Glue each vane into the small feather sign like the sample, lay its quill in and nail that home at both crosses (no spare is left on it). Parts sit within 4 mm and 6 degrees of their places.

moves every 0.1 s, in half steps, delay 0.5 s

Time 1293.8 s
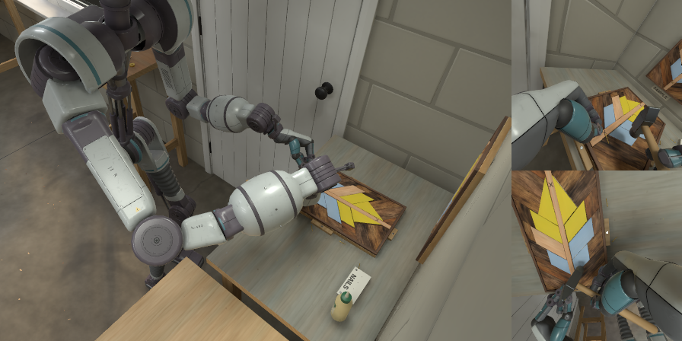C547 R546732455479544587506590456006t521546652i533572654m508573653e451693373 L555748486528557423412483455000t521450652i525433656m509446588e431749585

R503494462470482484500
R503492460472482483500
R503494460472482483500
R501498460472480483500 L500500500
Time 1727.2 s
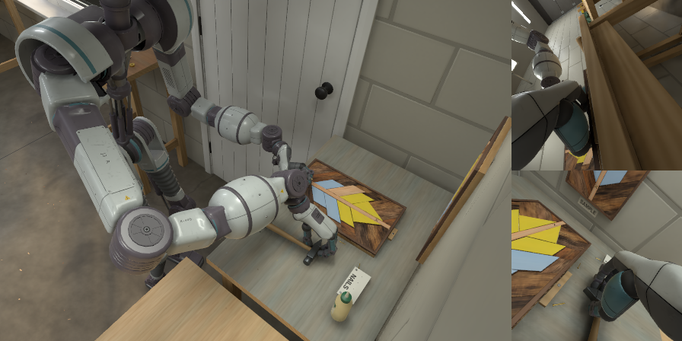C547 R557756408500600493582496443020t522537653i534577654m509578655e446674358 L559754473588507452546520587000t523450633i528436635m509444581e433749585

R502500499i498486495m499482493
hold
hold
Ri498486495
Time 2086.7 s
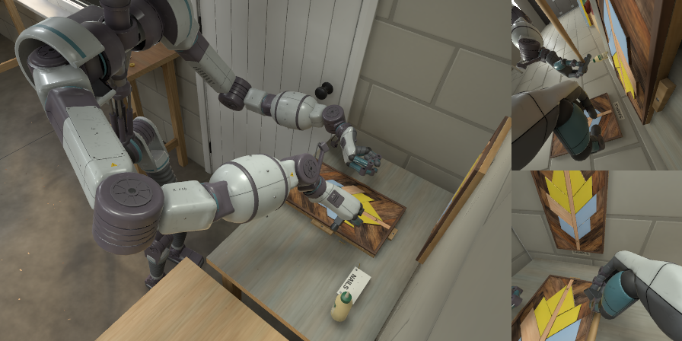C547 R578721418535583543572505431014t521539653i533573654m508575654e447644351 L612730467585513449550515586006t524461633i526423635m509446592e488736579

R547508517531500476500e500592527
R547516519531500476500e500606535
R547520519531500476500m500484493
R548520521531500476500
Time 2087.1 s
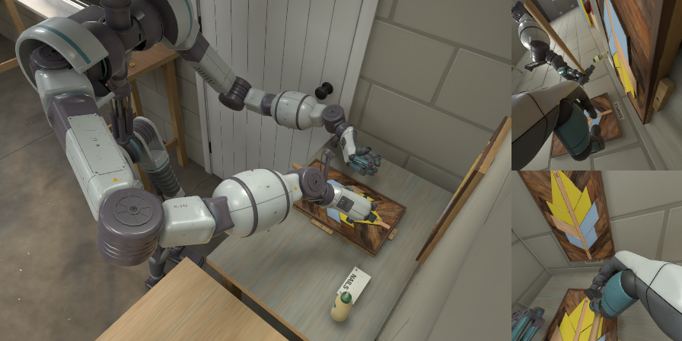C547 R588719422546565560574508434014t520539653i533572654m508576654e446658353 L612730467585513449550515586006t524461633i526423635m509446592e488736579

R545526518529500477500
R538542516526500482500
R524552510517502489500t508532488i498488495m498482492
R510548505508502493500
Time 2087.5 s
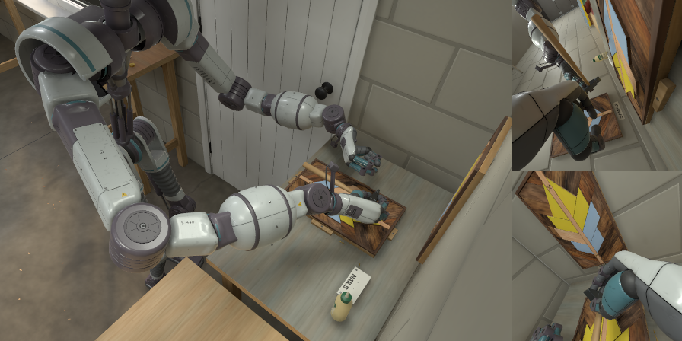C547 R599720427555543572577509436014t519540653i533572654m508577655e447677360 L612730467585513449550515586006t524461633i526423635m509446592e488736579

R501540502
R499532502
R499520502502502501500t510532488
R499510502
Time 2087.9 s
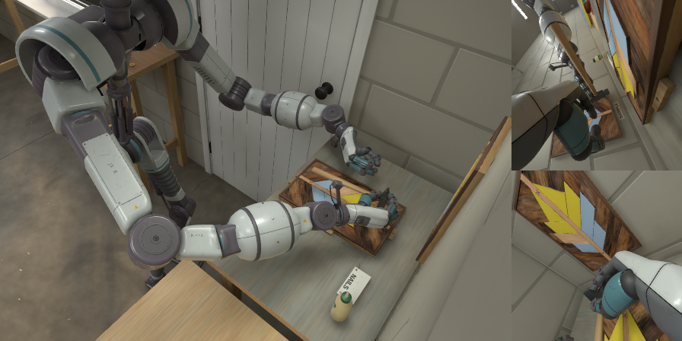C547 R608726431558521579579510439014t518540653i533572654m510577655e448698373 L612730468585513449550515586006t524461633i526423635m509446592e488736579

hold
hold
hold
R500472500501500502500
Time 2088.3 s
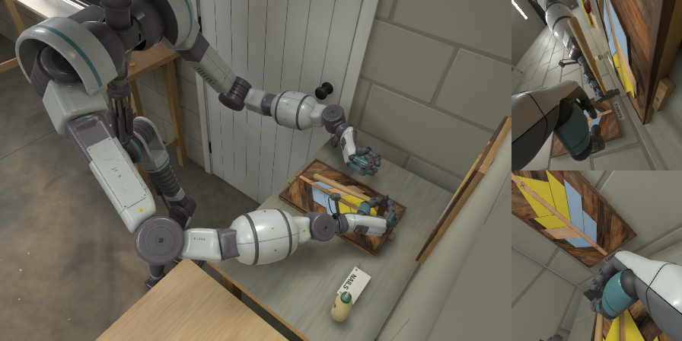C547 R609734431559518579579509439014t518540653i533572654m510577655e447704378 L612730467585513449550515586006t524461633i526423635m509446592e488736579

R502442499501500504500t510533487m498481491
R503416497
R500414500502498506500
R500426500e513428461
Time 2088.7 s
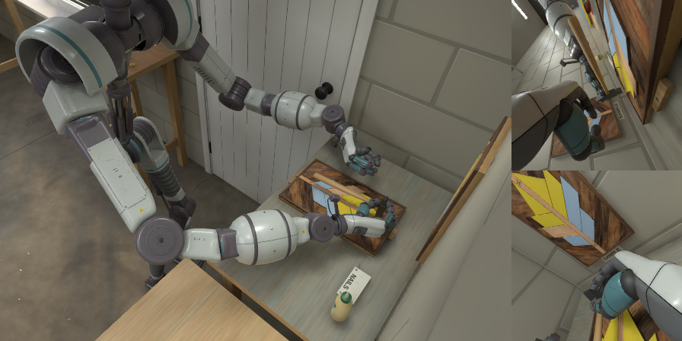C547 R609734431559518578578510439014t519540653i533572654m510577655e447705378 L612730467585513449550515586006t524461633i526423635m509446592e488736579

R502442499t510534486i498487495e512442471
R502474499
R500508500
R499594498
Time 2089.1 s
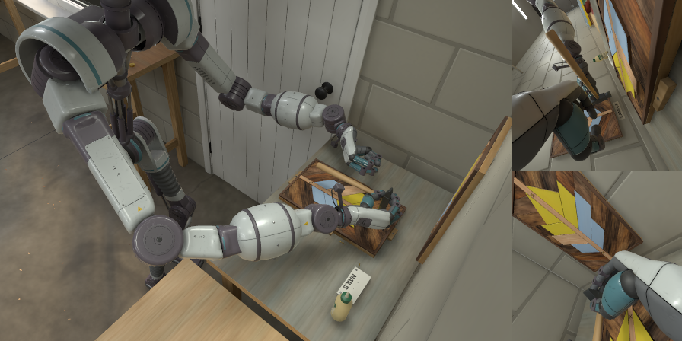C547 R609720431559518579578512439014t519540653i533572654m510577654e448694371 L612730467585513449550515586006t524461633i526423635m509446592e488736579

R499686498
R497698497502500501500
R500526500
R499368498t499536486i497483494m498483493e501422439
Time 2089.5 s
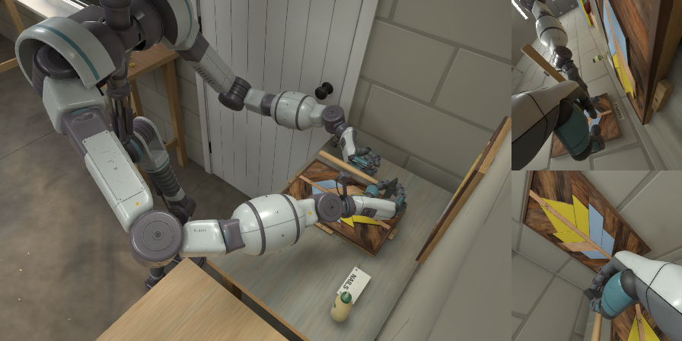C547 R609713431559519579578513439014t520540653i534572654m510577654e450688368 L612730468585513449550515586006t524461633i526423635m509446592e488736579

R501306502t500537485i497482493e509378418
R499366502m498481491e511406447
R497482503t503536485i496483494e505476488 L496504501500500500500
R500610500e496566537
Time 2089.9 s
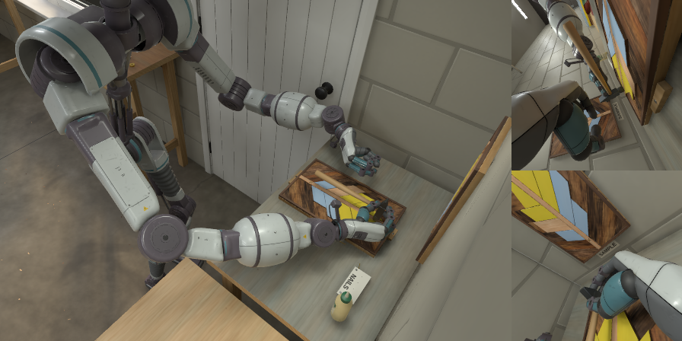C547 R609738431558518579579513440015t526539653i534574655m510576654e448703378 L612730468585513449549515586006t524461633i526423635m509446592e488736579

R505684494t504535486i497484494e492616578
R499686496
R498522501
R498364499t497536486m499483493e500420437
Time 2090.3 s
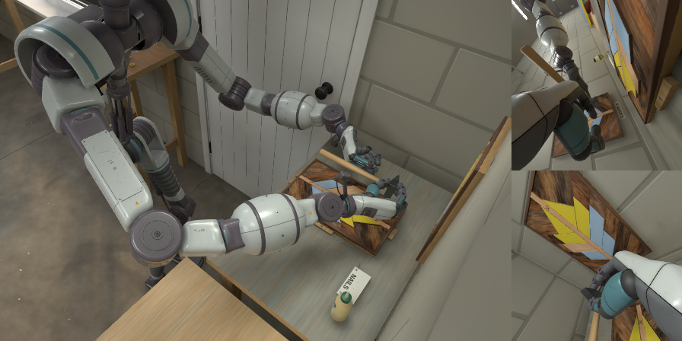C547 R609714431558519579578513439015t524539653i534573654m508577655e450688368 L611730468585513448550515585006t524461633i526423635m509446592e488736579

R501312502t500537485e510384420
R500418500m500480491e506440465
R496558501e499524517
R498602501e495560533
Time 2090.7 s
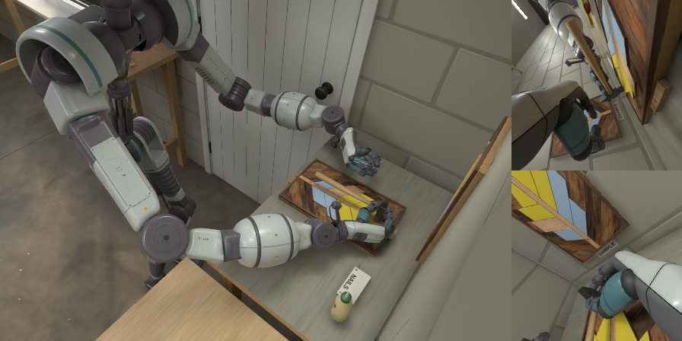C547 R609739431558518579579513440016t527538654i534573655m508576654e448704379 L612730468585513449550515586006t524461633i526423635m509446592e488736579

R506556498t503536485e498542528
R501532498e499522519
R494530502t504535486i497485494m497481491e498516513
Re500508506
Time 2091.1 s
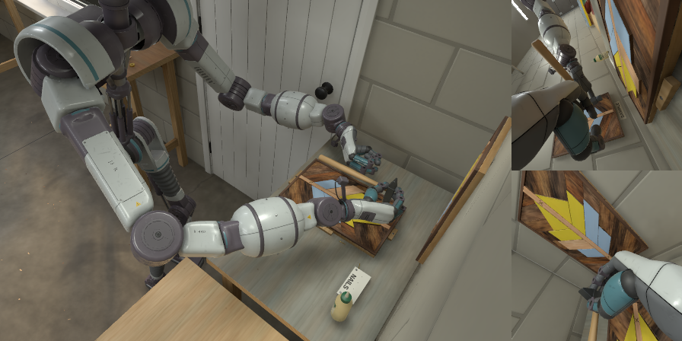C547 R608725431558520579578514439017t525538654i534573654m510577655e449694372 L611731468585513448550515585006t524461633i526423635m509446592e487736579

R500500500
Rt505536486
R500504500
Rt506536485m498480491
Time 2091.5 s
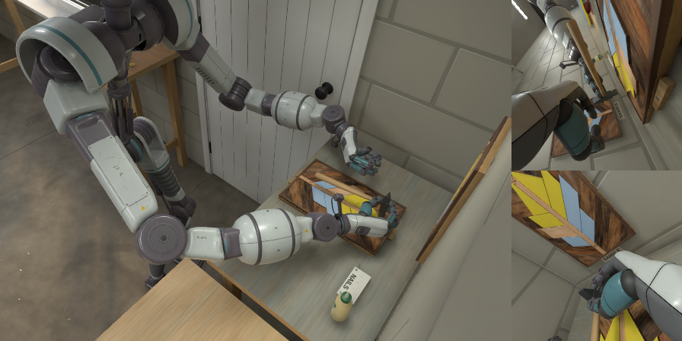C547 R609735431558519579578513439017t525538654i534573654m510578655e448701376 L612730467585513448550515585006t524461633i526423635m509446592e488736579

hold
hold
R498496501t506537485i497484494
R500476500502500499500
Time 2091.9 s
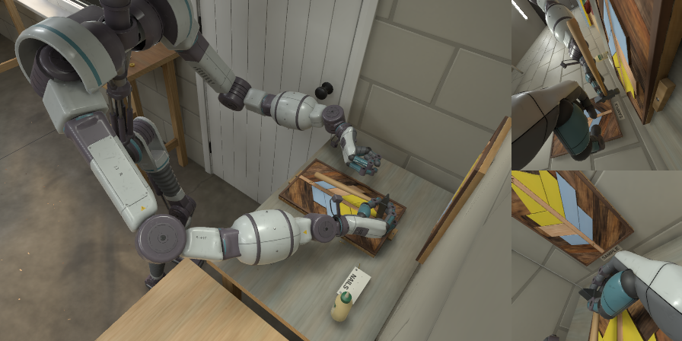C547 R609735431558519579578513439017t525538654i534573654m509577655e448701377 L612730467585513449550515585006t524461633i526423635m509446592e488736579

R500452500505500496500
R498430501507502496500
R497422503507502496500
R496430501507500496500
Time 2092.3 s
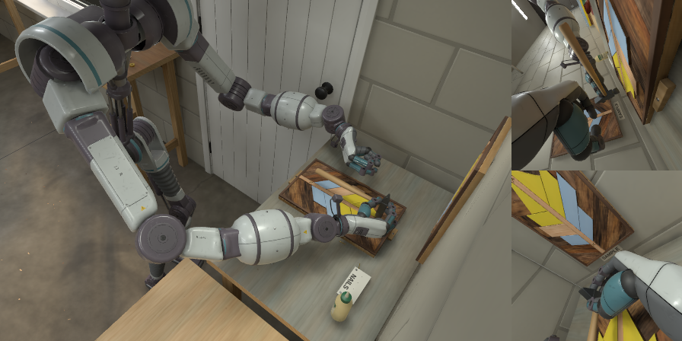C547 R609734431558519579578513439016t527538654i534573655m508576655e448701376 L612730467585513449550515585006t524461633i526423635m509446592e488736579

R498452501505500496500e498486486
R500478500e500494494
R501508502e499508504
R499598498e496556543
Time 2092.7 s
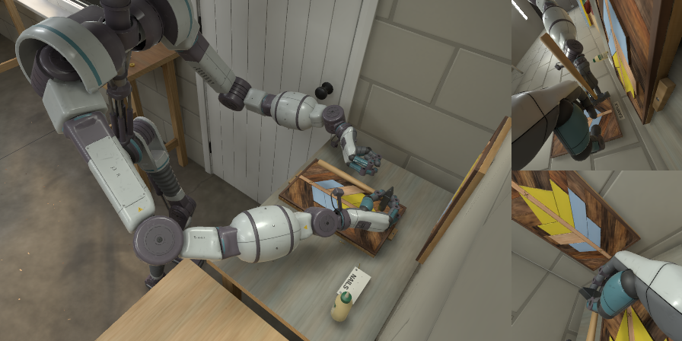C547 R609721431560514579578513439016t527538654i534574655m508576654e447699374 L612730467585513448550515585006t524461633i526423635m509446592e488736579

R499696496t506536486m499483492e496604591
R496692499e496598591
R501518502
R501350502t494536486m500485493
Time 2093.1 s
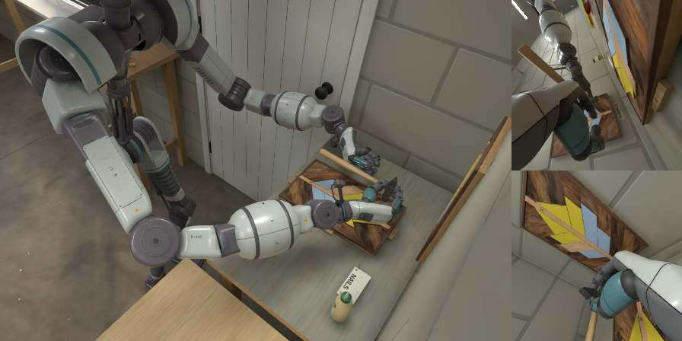C547 R609715431560511579578512439016t528538654i534574655m508576654e447698372 L612730467585513449550515585006t524461633i526423635m509446592e488736579

R500304500
R495390504
R495528504
R502644499t497535486m499483492
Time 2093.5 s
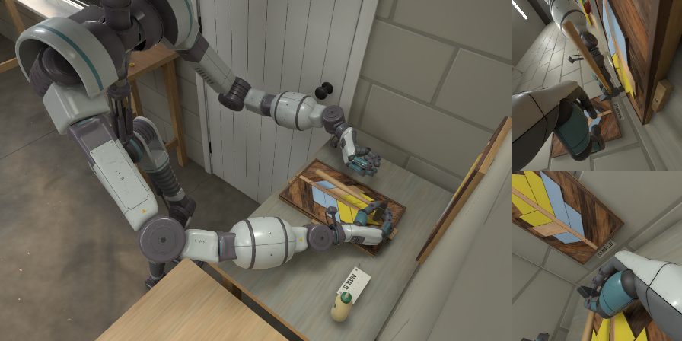C547 R609740431560511580579512440016t534538654i534574655m507575654e446711384 L612730468585513449550515586006t524461633i526423635m509446592e488736579

R503714495
R499620498
R499420502t500535486m499482492
R498306501t492538485i497483493
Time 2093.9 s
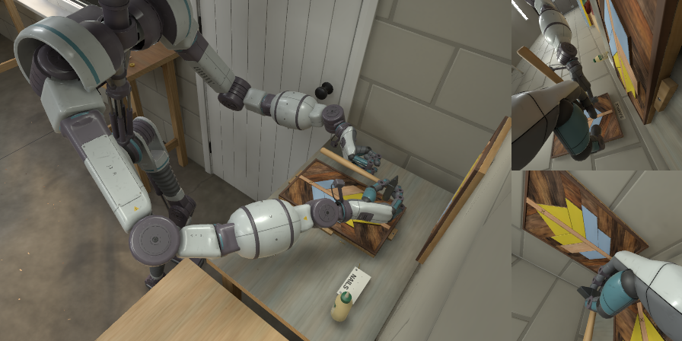C547 R608719431560512579578513439017t530538654i534574655m509576655e447698373 L611731467585513448550515585006t524461633i526423635m509446592e487736579

R501324502t498537485
R497438503
R498586501t499537485
R503676497
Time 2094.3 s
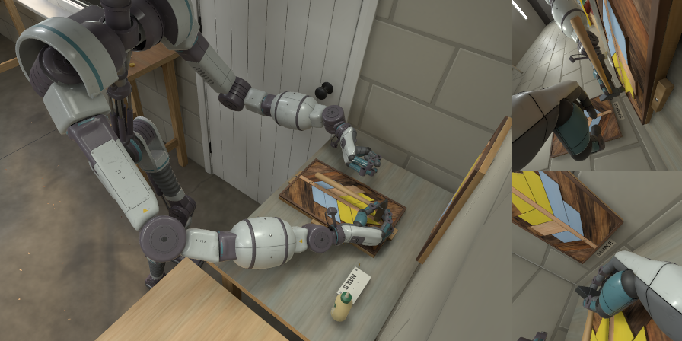C547 R609737431560511579578513439017t530538654i534573655m508577655e445709382 L612731468585513449550515586006t524461633i526423635m509446592e488736579

R501702496t501538484i496483493
R500542500
R500364500t493539485
R501316502t495539484m499481491e502408414
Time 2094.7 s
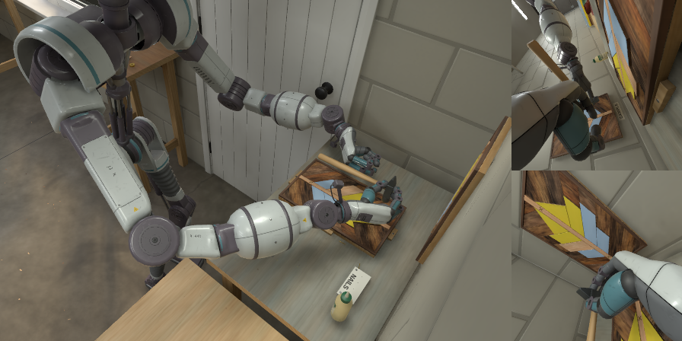C547 R608722431560512579578513439017t530538654i534573654m508577655e446701375 L611731468585513448550515585006t524461633i526423635m509446592e487736579

R498426501e504456465
R496564501e498526521
R499600502e495554541
R506554498t500539484e499534532
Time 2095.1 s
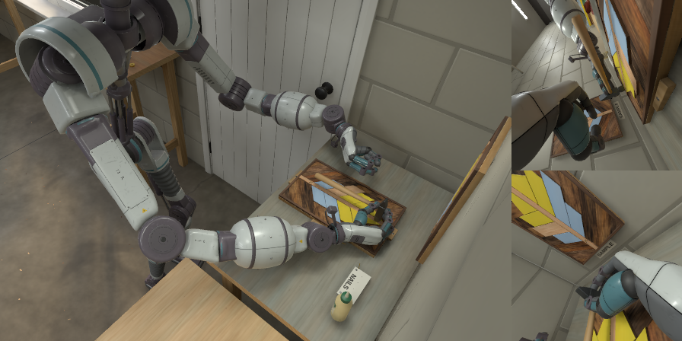C547 R609732431560511579578513439017t530538654i533573654m508577655e445708380 L612731468585513448550515585006t524461633i526423635m509446592e488736579

R501530498
R494530502
Rt502539484
R499500498
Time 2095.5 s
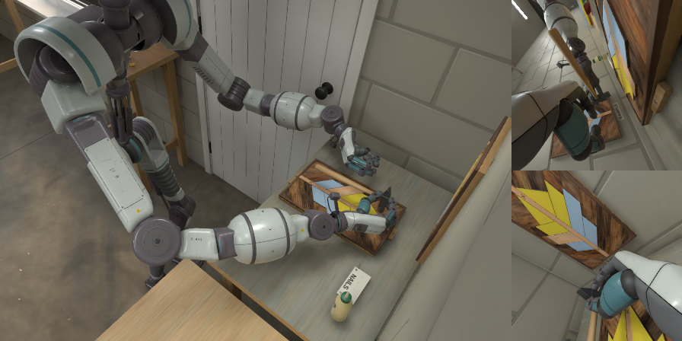C547 R608733431560512579578513439017t529538654i533573654m508577655e445707379 L612731468585513449550515586006t524461633i526423635m509446592e487736579

hold
R500502500
hold
hold
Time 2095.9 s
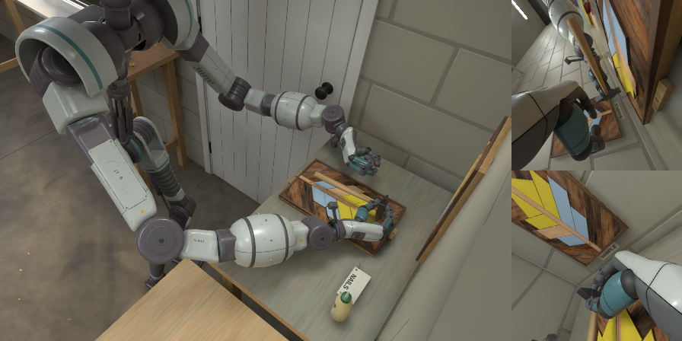C547 R608738431560511579578512439017t529538654i533573654m508577655e446710382 L612730467585513448550515585006t524461633i526423635m509446592e488736579

Rt503539484i498482493
R500498500
R498482499 L502500506
R494458495 L504500513
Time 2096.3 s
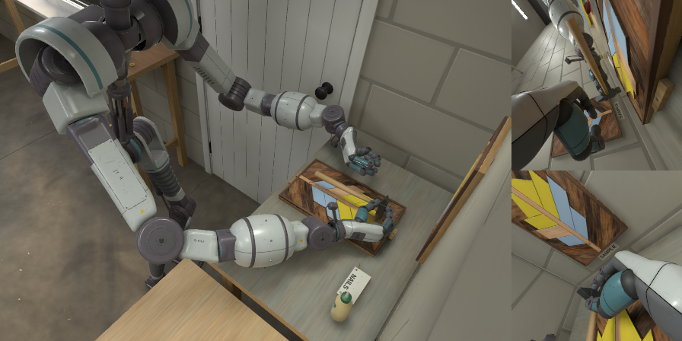C547 R608738431560511579578512439017t530538654i533574654m508577655e446709382 L612730467585513449550515585006t524461633i526423635m509446592e488736579

R475448480 L504500513
R448456465
R427472451t503539483
R423478444
R423482444
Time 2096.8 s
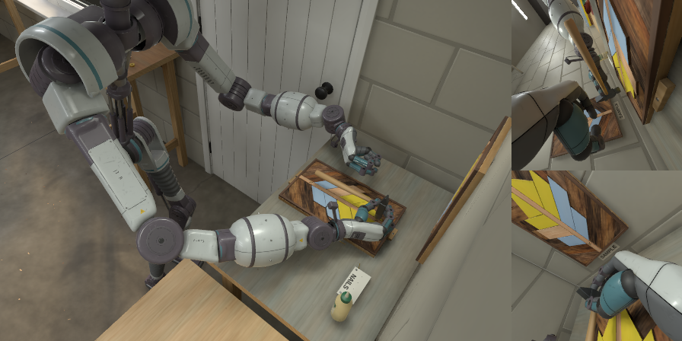C547 R608735430560511579578513439017t530538654i533573654m508577655e445708380 L612730468585513449550515585006t524461633i526423635m509446592e488736580

R424488448 L500500500
R437490458t504539484 L503498476
R453490468 L508494441500504500500
R473494481 L514492414500506500500
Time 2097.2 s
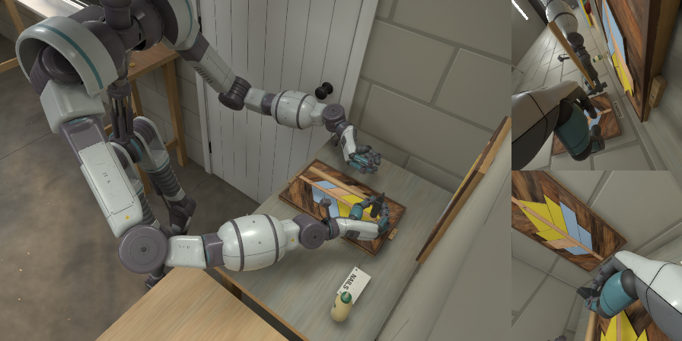C547 R597727422560511579578513438017t531538654i533573654m508577655e431705369 L612730469585513448550515585006t524461633i526423635m509446592e488736580

L521492404500506500500
L524492397500508500500
L524490399500508500500e550476423
L520492400501508502500
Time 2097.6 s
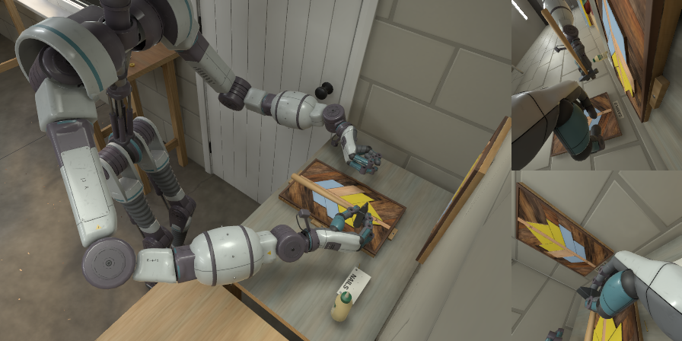C547 R583724412560511579578512439017t532538654i533574654m508576655e418702360 L613730466584513448550515585006t524461633i526423635m509446592e490736576

L517496401501508502500
L511504397500508500500
L508508395502508499500
Rt504539484 L508510402502508501500
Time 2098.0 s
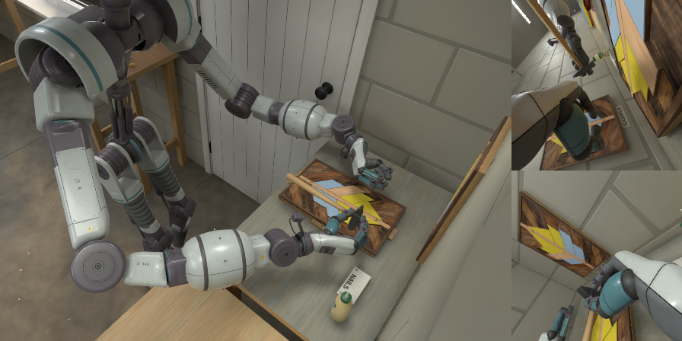C547 R581724410560511579578512439016t532538654i533574654m508576654e417701359 L618728445581512443555515582006t524461633i526423635m509446592e500732559

L507508410501506502500
L503512432500504500500
L502512458500502500500
L501510483
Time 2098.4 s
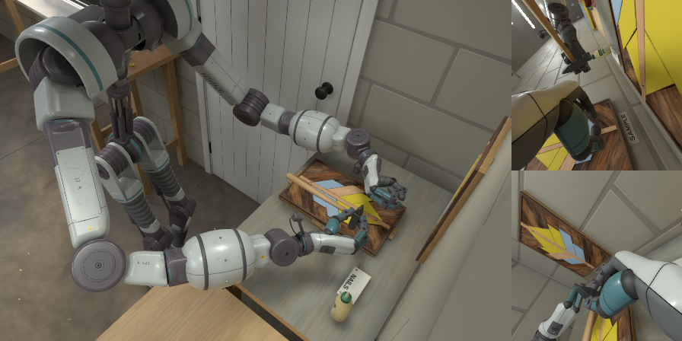C547 R580724410560511579578512439016t532538654i533574654m508576654e417701359 L621728423578512438560515578006t524461633i526423635m509446592e507727539

hold
hold
L500500500
Rt504538484m500484492
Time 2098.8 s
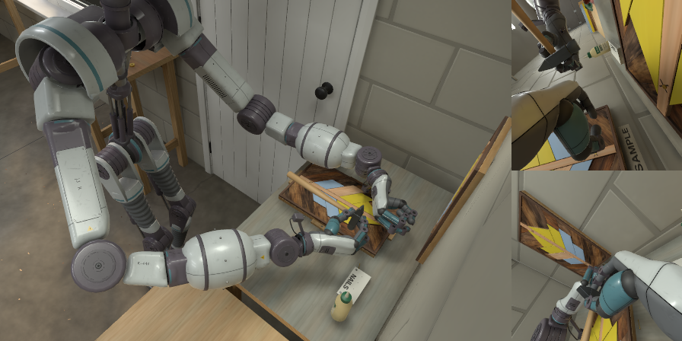C547 R581724410560511579578512439016t533538654i533574654m508575654e417701359 L623731405575512435563515576006t524461633i526423635m509446592e510722525

L500500500500502500500
hold
R498498501498498501500 L499490504
R494496502493492498500 L497468509500498500500e507500525
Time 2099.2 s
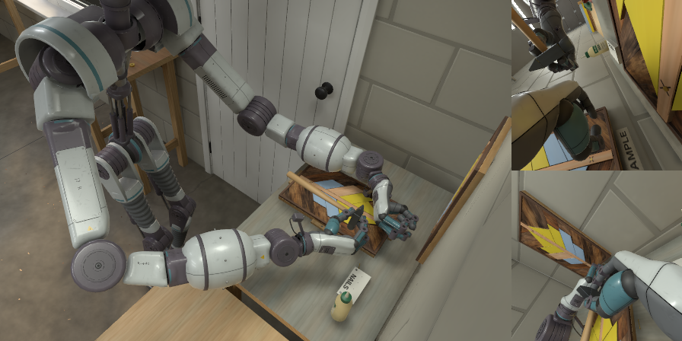C547 R581724410560511579578512439016t533538654i533574654m508575654e417701359 L623732404575512435563516576006t524461633i526423635m509446592e510721524

R490492503486484494500 L495448525e507506546
R488488503479478494500 L487444556500494500500e498518571
R485490505475476495500 L480454581500492500500
R485486505473474493500 L477452592499492498500
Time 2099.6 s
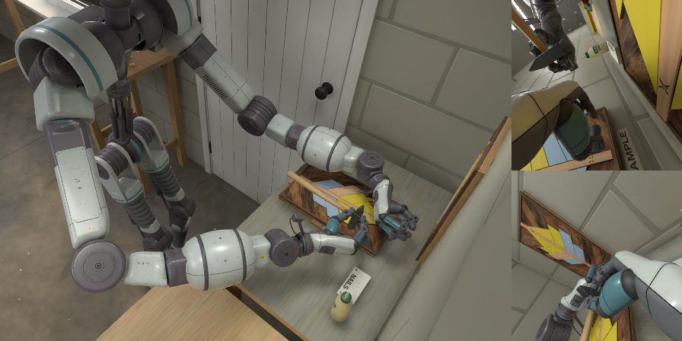C547 R580724410560511579578512439016t534538654i534574654m509575654e417700359 L623732404574513434564516575006t524461633i526423635m509446592e510721525

R485490506473472493500 L475454593500492500500
R485492505475474493500e526434482 L473458592500492500500
R486492502475474493500 L468458589498492499500
R485494505473474493500 L459462585498492499500
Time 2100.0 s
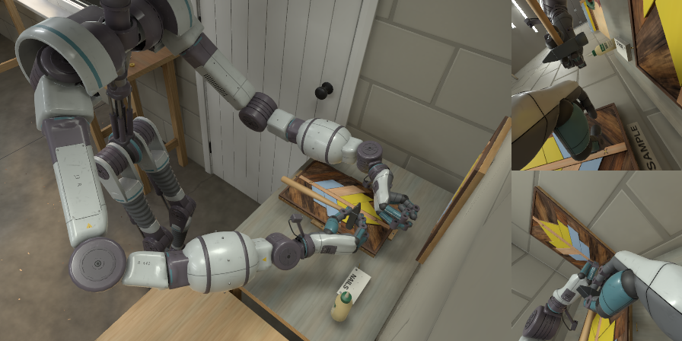C547 R578723411550519584586502448016t534538654i534574654m509575654e421687352 L621722412577513437561515578006t524461633i526423635m509446592e510725539

R485490506473472493500 L452462583500494500500
R483494507473472493500 L445464581500496500500
R485496506475474493500 L438470579500496500500
R486498508475474493500 L436472573499496498500
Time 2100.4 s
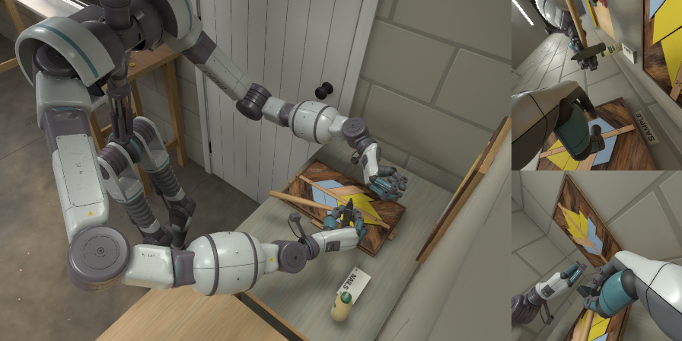C547 R574722412536533587593487466016t535538654i534574654m509574654e426673348 L615712432581513442556515582006t524461633i526423635m509446592e506728560

R486498508475474493500 L440472566499496498500
R486498508473474493500 L453478554
R486502508473474493500 L467488537
R486504508475474493500t502537485m499486494 L487494519
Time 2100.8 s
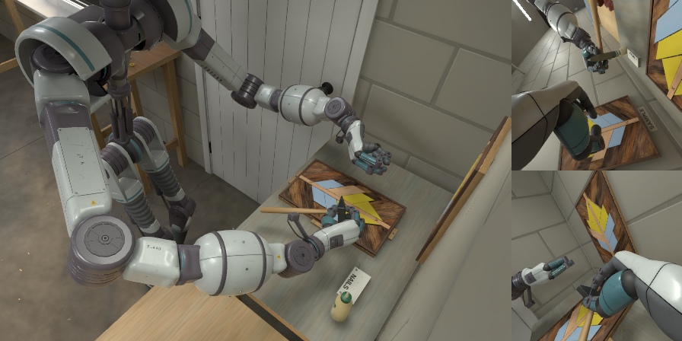C547 R570722413522548585597477489016t535538654i534574654m509574654e432662347 L604704450583514446552515584006t524461633i526423635m509446592e498728581

R484508509475474493500
R484510511473474493500
R484508511473474493500
R484512509473474493500t499536485m499489494
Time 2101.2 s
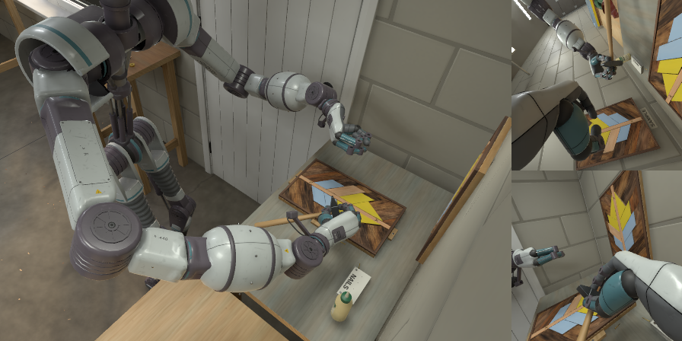C547 R566723415510563577595470512015t536538654i534573654m509573653e436654347 L592699463585513448550515585006t524461633i526423635m509446592e491728594

R483514511473474493500
R484514511473474493500t499535486i497483494m499490495
R484514511475474493500t499536486
R484516511475474493500t498536486
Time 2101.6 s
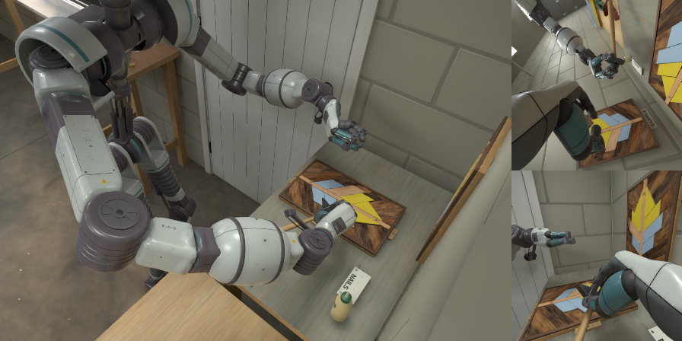C547 R563725417501576565588469535015t537538653i533573654m509572653e441647348 L591699464585513448550515585006t524461633i526423635m509446592e491728595

R481522512473474493500
R481522512472474492500t498535486
R481524512473474493500 L498498501
R481526512473474493500
